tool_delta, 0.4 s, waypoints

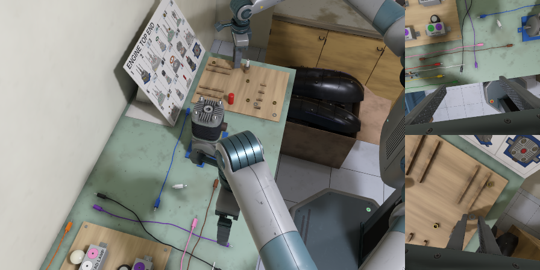R 141 1073 1120, 0 100 0, -11 0 99, 25. L 67 823 359, 0 100 0, 28 0 96, 128. Base. Camera 1924, 0 82 58, 100 0 0

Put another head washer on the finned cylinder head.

R501498500 L500500500 B500500500
